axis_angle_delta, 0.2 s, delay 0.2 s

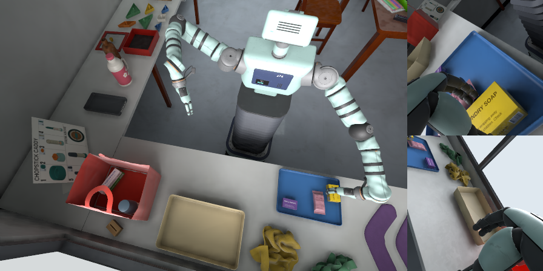R 373 -352 383, 0 0 -100, 84 54 0, 73, tips 13 -4 105, 18 82 106, 4 82 105. L 492 484 40, 0 1 -100, -16 99 1, 62, tips 13 -1 104, 17 -76 105, 3 -74 105. Base. Camera 836 -65 1183, -38 -19 -91, -30 95 -7

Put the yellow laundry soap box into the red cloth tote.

right position: 0.0 0.0 0.0; gripper: 7.3; thumb: 0.0 0.0 0.0; index: 0.0 0.0 0.0; middle: 0.0 0.0 0.0
left position: -0.1 0.0 -0.8; rotation: 0.00 0.12 0.99 0.5; gripper: 4.7; thumb: 0.0 -0.8 0.0; index: 0.0 0.9 0.0; middle: 0.0 0.8 0.0
base: 0.0 0.0 0.0
